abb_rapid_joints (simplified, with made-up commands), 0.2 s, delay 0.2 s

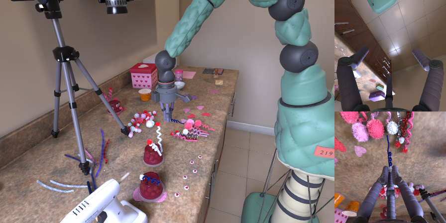R joints 66 5 29 91 -13 38 9, 216 -629 52, 0 0 -100, 91 41 0, 10. L joints -34 29 8 83 -17 72 41, 491 -63 292, 0 0 -100, 0 100 0, 102. Torso joints 295. Camera 877 -346 482, -80 -35 -48, -38 93 -4
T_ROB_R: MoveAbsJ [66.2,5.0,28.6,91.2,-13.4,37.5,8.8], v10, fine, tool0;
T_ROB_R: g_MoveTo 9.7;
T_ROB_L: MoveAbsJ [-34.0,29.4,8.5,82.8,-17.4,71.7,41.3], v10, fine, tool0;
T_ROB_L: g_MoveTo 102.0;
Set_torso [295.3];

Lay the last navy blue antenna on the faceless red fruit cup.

T_ROB_R: MoveAbsJ [53.0,1.5,29.4,93.5,-18.5,41.1,25.0], v300, fine, tool0;
T_ROB_R: g_MoveTo 8.8;
T_ROB_L: MoveAbsJ [-34.1,29.5,8.5,82.7,-17.4,71.7,41.3], v10, fine, tool0;
